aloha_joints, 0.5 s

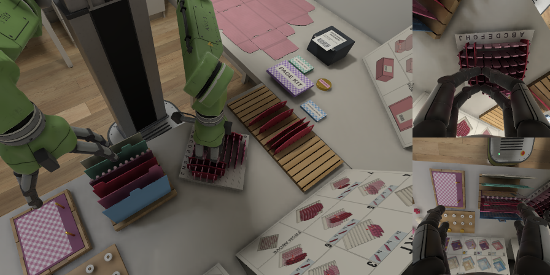R joints 19 -26 86 48 127 139 19, 453 -324 229, 0 0 -100, 0 100 0, 126, tips 18 -74 147, 18 74 147, -18 74 147, -18 -74 147. L joints -30 8 50 27 26 -99 6, 528 -38 91, 8 3 -100, -58 81 -2, 0, tips 18 8 145, 18 -8 144, -18 -8 144, -18 7 144. Torso joints 838. Base. Camera 737 -251 654, -38 35 -86, 62 78 4
[-0.521, 0.148, 0.880, 0.466, 0.456, -1.726, 0.109, 0.00, 0.018, 0.008, 0.145, 0.018, -0.008, 0.144, -0.018, -0.008, 0.144, -0.018, 0.007, 0.144, 0.326, -0.455, 1.507, 0.835, 2.220, 2.417, 0.323, 1.00, 0.018, -0.074, 0.147, 0.018, 0.074, 0.147, -0.018, 0.074, 0.147, -0.018, -0.074, 0.147, 0.838, 0.000, 0.000, 0.000]

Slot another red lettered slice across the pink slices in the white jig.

[-0.319, -0.127, 1.021, 0.729, 0.577, -1.854, -0.712, 0.04, 0.018, 0.011, 0.146, 0.018, -0.011, 0.146, -0.018, -0.011, 0.147, -0.018, 0.011, 0.147, 0.326, -0.454, 1.516, 0.830, 2.213, 2.426, 0.317, 1.00, 0.018, -0.074, 0.147, 0.018, 0.074, 0.147, -0.018, 0.074, 0.147, -0.018, -0.074, 0.147, 0.835, 0.000, 0.000, 0.000]
